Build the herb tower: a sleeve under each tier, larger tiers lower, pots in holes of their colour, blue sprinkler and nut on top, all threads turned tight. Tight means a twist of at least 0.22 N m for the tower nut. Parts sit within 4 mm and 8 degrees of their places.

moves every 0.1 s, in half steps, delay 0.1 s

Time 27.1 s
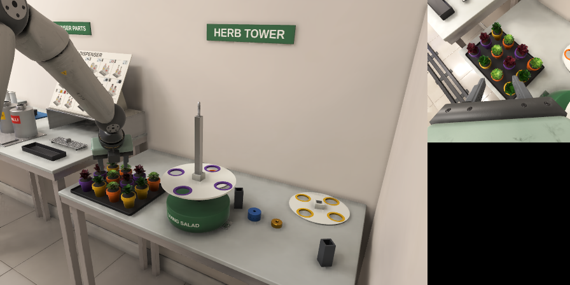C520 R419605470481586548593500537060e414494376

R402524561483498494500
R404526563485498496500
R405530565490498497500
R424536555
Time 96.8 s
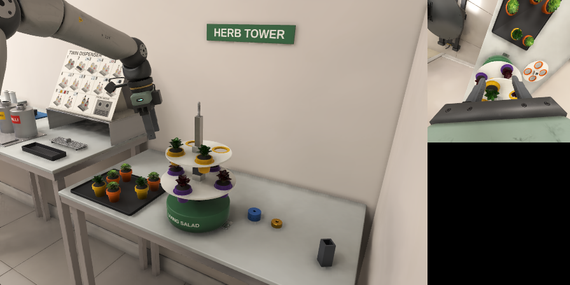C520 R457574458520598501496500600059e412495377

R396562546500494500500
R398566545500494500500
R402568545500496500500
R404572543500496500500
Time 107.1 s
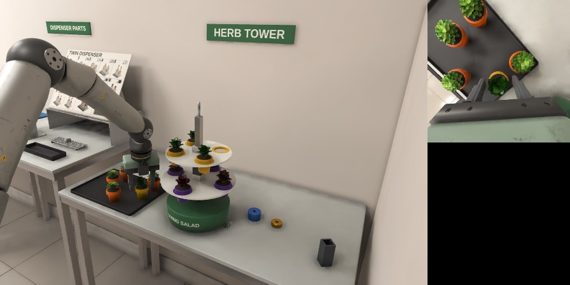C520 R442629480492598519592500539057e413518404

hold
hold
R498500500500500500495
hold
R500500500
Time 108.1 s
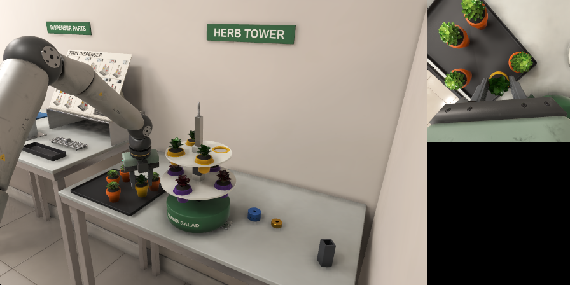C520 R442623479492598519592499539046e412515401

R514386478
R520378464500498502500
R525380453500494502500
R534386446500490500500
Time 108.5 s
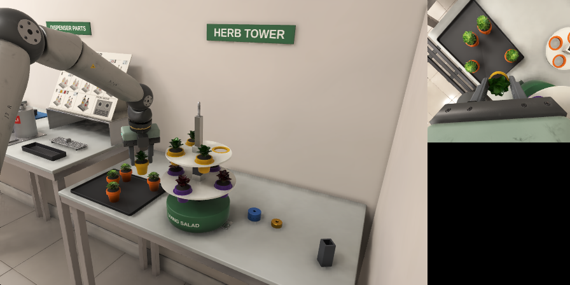C520 R446597472491598520591500541046e412502388

R540390439498484500500
R545396435498478500500
R551400434500476500500
R555402434500474500500
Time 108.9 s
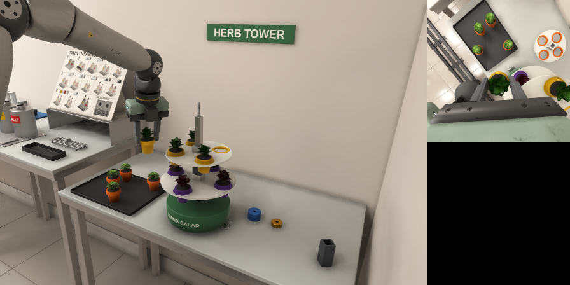C520 R454576460489598518585500552046e415495377

R561404435498474500500
R570410438498472500500
R578416443500470500500
R589424454500470500500
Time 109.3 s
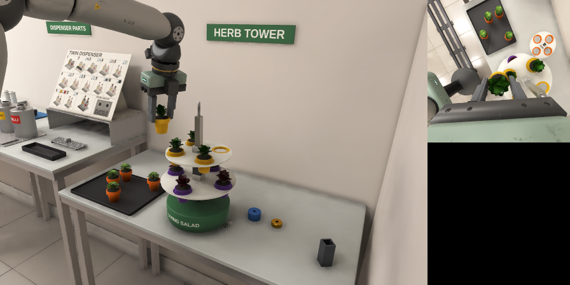C520 R469556446486598515573500568046e420490367

R601434469500468500500
R611462500500464500500
R612492530500462500500
R597532558498468500500
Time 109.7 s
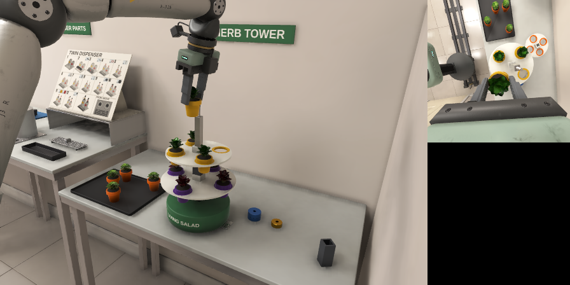C520 R494544444482598511550500587046e438500378

R576566572500474500500
R554594572502482500500
R537606562502492500500
R519592540
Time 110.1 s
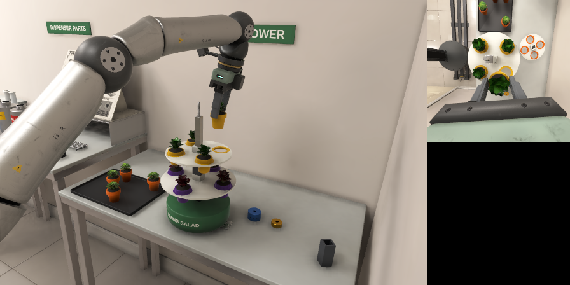C520 R507562458480598508537500593046e454519391

R506572521
R501538506
R500512502
hold
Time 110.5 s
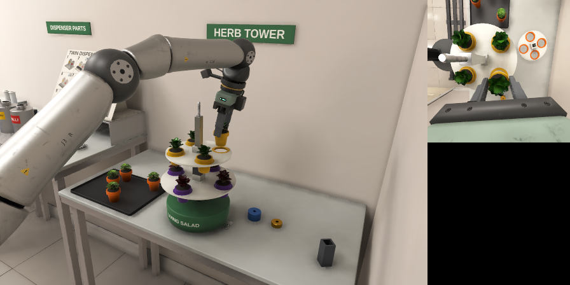C520 R508571460481598508537500593046e454521393

hold
hold
R500518500
R502538500
R500544500
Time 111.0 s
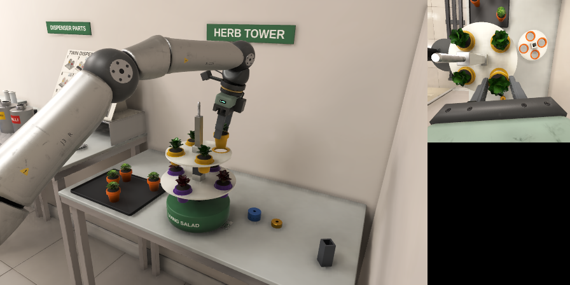C520 R508575460481598508538499593046e454521393

R500542500
R500534500e493504511
R500524500
R500512500
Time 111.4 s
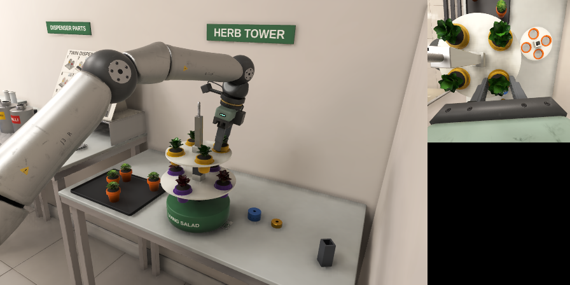C520 R508583461481598508538499593046e452522395

hold
hold
R500500500500500500513
hold
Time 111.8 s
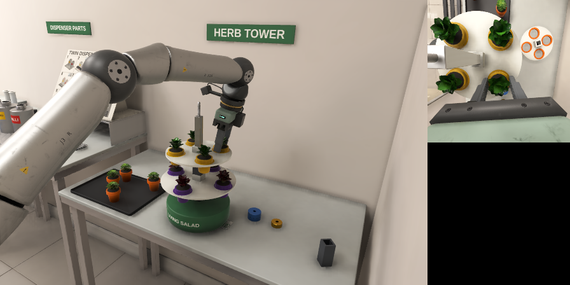C520 R508583460481598508538500593054e452522395

hold
hold
R500496500
R504472500
R508446497
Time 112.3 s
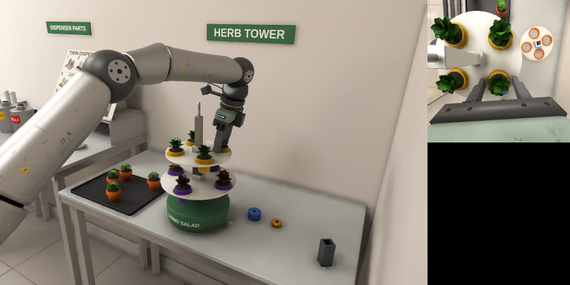C520 R508582460481598508538500593059e453522395

R515438490500502500500
R524446479502508502500
R542474461510526503500
R558502445517542504500
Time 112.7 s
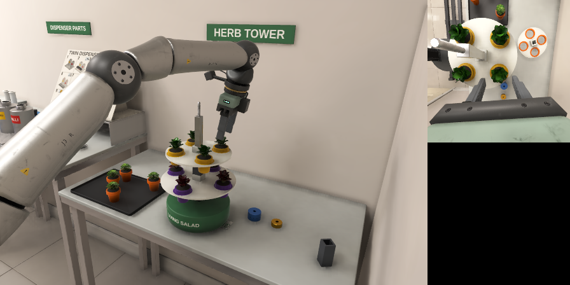C520 R511571458481598509540499592059e456522393

R565522436521552506500
R568532438523558506497
R568538438523560506500
R568542438523558506500
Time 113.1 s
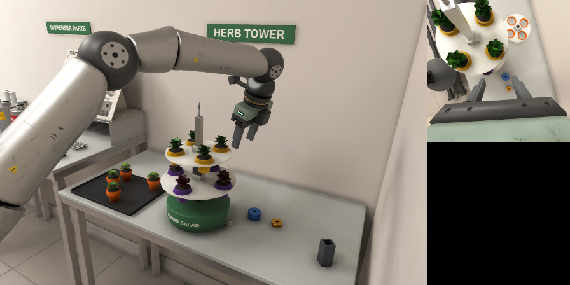C520 R525575446484594531571489570056e456512382

R569546436523558504500
R571548434523560504500
R571552436523558506500
R571554436523558506500e522504481
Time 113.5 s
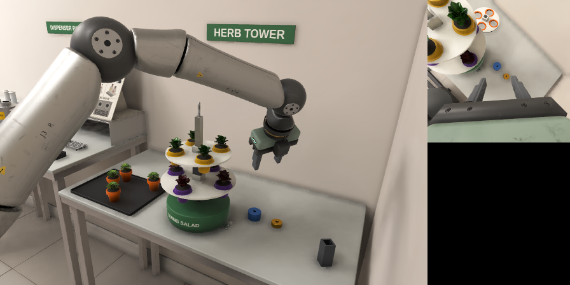C520 R542586430501585552596484523056e460508372

R571556436523558506500
R570558438521558506500
R568558438521560506500
R566560440523558504500
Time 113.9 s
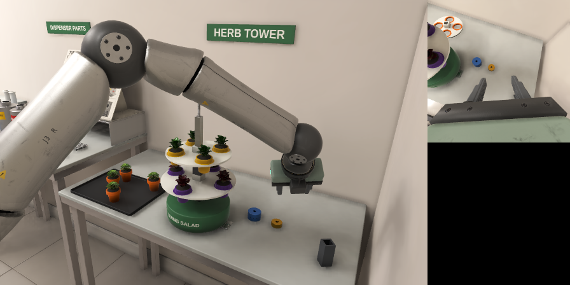C520 R556597418520577560598488483056e465510370

R566568442523556504500
R563572447521552504500
R546566463512536503500
R530552479506518501500
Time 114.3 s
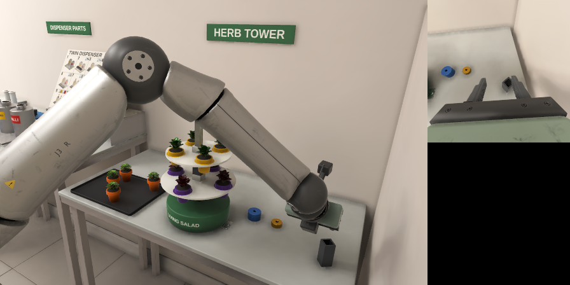C520 R572614404545568558580499440056e476518366

R515530492
R504508500502502500500
hold
hold
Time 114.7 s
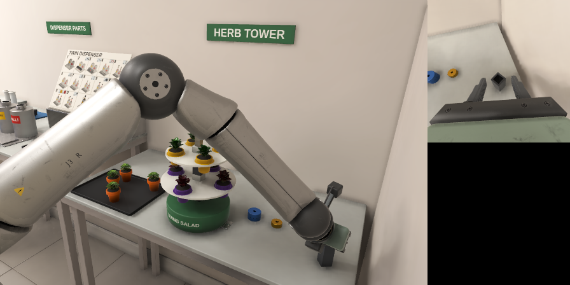C520 R575619403547567557577500436056e478520366

R500500500
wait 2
R507526509
R514554517e522542520
R514562519
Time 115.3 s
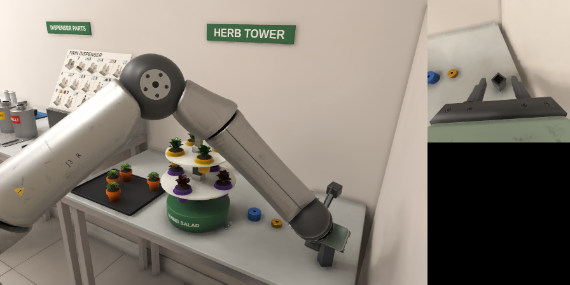C520 R575621403547567557577500436056e479522366

R512550517500500498500
R509530509
hold
hold
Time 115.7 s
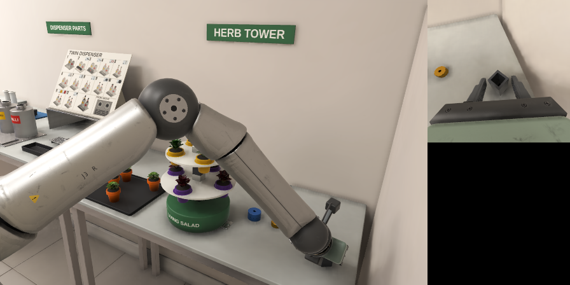C520 R578632407548567557577500436056e484531369

R500500500500500500460
R500500500500500500460
R500500500500500500460
hold
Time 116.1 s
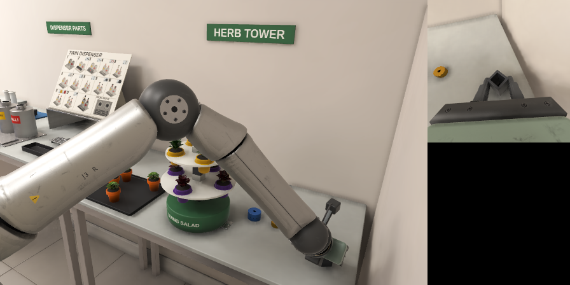C520 R578632407548567557577500436039e484531369

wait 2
R494470503
R487436507500498500500
R466410522500490500500
R446402536500482500500
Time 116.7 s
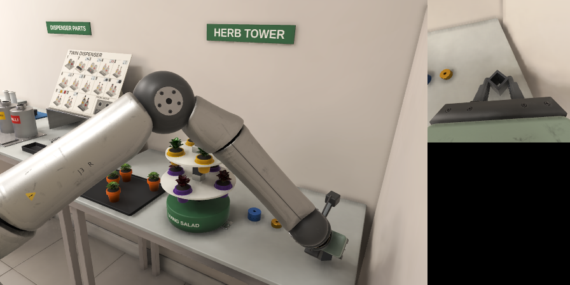C520 R576623408547567558578500437039e478522368

R430398544500476500500
R426400544498472502500
R425402549498470502500
R421402551500470500500e437450495
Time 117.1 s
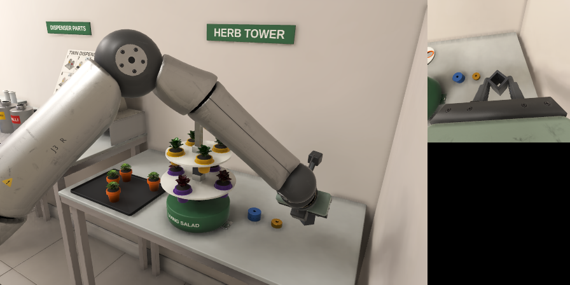C520 R563603416537567564587499450039e468511366

R419406549500472500500
R419408549500472502500
R419408549500472502500
R419410551500470500500
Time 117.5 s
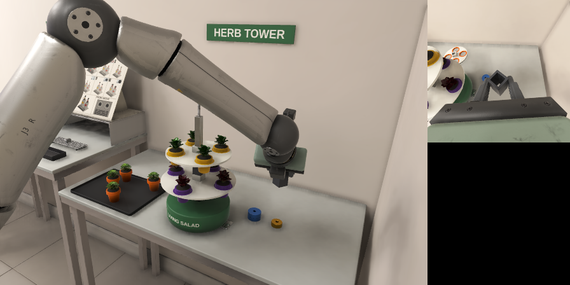C520 R543580428521567571596500472039e452498363

R417410551500470500500
R415410552500472500500
R415412552500472500500
R413414552500470502500
